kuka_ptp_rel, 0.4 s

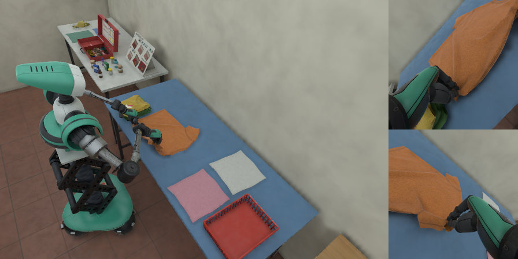R joints 43 56 -61 124 25 -72 65, 457 -161 117, 5 0 -100, 100 1 5, 0, tips 14 40 125, 22 48 125, 7 52 126, -13 47 121, -27 49 109. L joints 30 57 -59 116 21 -53 51, 437 168 29, 2 0 -100, -97 24 -2, 0, tips 14 -41 124, 22 -51 126, 2 -48 125, -12 -47 122, -28 -49 110. Torso joints 306. Base. Camera -50 -1226 1395, 44 56 -70, 83 -56 7

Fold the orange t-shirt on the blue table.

R: PTP_REL {A1 2.03, A2 -2.39, A3 0.60, A4 -3.08, A5 1.39, A6 -0.10, A7 -2.46}
L: PTP_REL {A1 1.82, A2 0.35, A3 1.26, A4 1.36, A5 2.79, A6 -2.47, A7 -0.94}
